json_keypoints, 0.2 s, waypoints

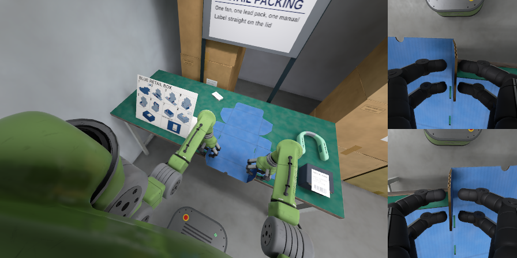R 456 -139 54, -13 19 -97, 0 98 19, 15, tips 18 -16 131, 18 15 130, -18 16 131, -18 -16 130. L 456 115 55, -13 -19 -97, 0 98 -19, 15, tips 18 15 130, 18 -15 131, -18 -15 131, -18 16 130. Base. Camera 98 32 794, 52 26 -81, 44 -90 0
{"right": {"points": [471.3, -162.0, 170.6, 455.8, -156.3, 50.5, 455.8, -122.0, 57.2], "thumb": [18.4, -15.8, 130.5], "index": [18.4, 15.2, 130.5], "middle": [-18.4, 15.7, 130.5], "ring": [-18.4, -15.9, 130.2]}, "left": {"points": [471.1, 138.1, 171.6, 455.6, 132.3, 51.5, 455.6, 98.1, 58.2], "thumb": [18.4, 15.5, 130.4], "index": [18.4, -15.4, 130.7], "middle": [-18.4, -15.4, 130.7], "ring": [-18.4, 15.7, 130.3]}, "base": [0.0, 0.0, 0.000]}

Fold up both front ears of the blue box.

{"right": {"points": [471.3, -161.9, 170.5, 455.8, -152.2, 51.2, 455.8, -125.6, 56.4], "thumb": [18.4, -10.8, 130.5], "index": [18.4, 10.2, 130.5], "middle": [-18.4, 10.7, 130.5], "ring": [-18.4, -10.9, 130.2]}, "left": {"points": [471.2, 138.1, 171.6, 455.7, 128.3, 52.2, 455.7, 101.9, 57.4], "thumb": [18.4, 10.5, 130.4], "index": [18.4, -10.4, 130.7], "middle": [-18.4, -10.4, 130.7], "ring": [-18.4, 10.6, 130.3]}, "base": [0.0, 0.1, 0.000]}
